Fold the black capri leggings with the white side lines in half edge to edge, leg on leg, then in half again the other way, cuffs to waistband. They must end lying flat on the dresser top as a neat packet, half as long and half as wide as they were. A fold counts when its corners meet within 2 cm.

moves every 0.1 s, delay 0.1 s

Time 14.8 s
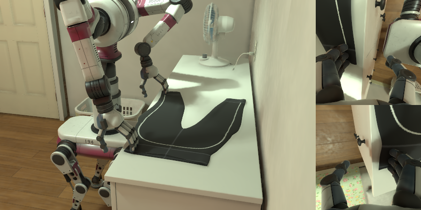C522 R468642501527596494594473479097t500443645i523558646m500558646r477557646e430511519 L498643638527596493406528520097t500557645i523443647m500442647r477443646e530533675

hold
Rt500499500i500498501e510498501
hold
Re512498501
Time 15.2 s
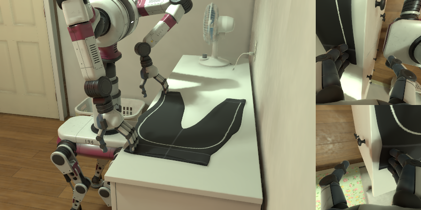C522 R468642501527596494594473479099t500442645i523558646m500558646r477557646e432511519 L498643638527596493406528520098t500559645i523443647m500443647r477443646e530533675

Re516498502
Ri500497501m500498501e523496504
R500501500t500501501i500498501m500497501r500498501e531497506 Lt500499500i500501500r500501501
R493501501500500500500t500502500i500499500m500498500e519498504 L494500502500500499500t500497500m500501500e501507499
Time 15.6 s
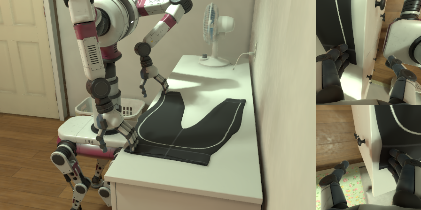C522 R468642501527596494594472479099t500441645i523558647m500558647r477557646e437510520 L498643638527596493406528520098t500559645i523443647m500443647r477443646e530533675

R483501504500500499500t500507501i500497501m500496501r500496501e499498501 L484501504t500493500i500504500m500503500r500504500e502518498
R479501506500501499500t500504500i500496500m500495500r500496500e492499499 L480500505500501498500t500496500i500505500m500505500e501521496
R482501505500501499500t500503500i500495500m500495500e496500499 L484500504i500505500m500505500e500519496
R490501503500500499500i500491500r500496500e501501500 L492501502500500498500t500499500i500505500m500505500r500505500e501515498
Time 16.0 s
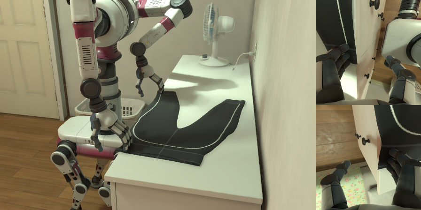C522 R461642502529596494593471479092t500445645i523557647m500555647r477555647e440509521 L492643640529595493407530521091t500554645i523447647m500446647r477445647e531539675

R498501501500500498500t500502500i500495500m500495500r500496500e505501500 L498501500499500498500t500498500i500504500m500505500r500505500e502512501
R502501500499500498500t500507500i500496500m500495500r500495500e508502500 L501500499499500498500i500505500m500505500r500506500e502510503
R503501499499500498500t500503500i500495500m500495500e508502500 L503500500500500498500t500496499i500505500m500505500r500505500e502510503
R503501499499500498500t500508500m500495500r500495500e508502500 L504501499500500497500t500491499i500505500m500505500r500506500e502510503
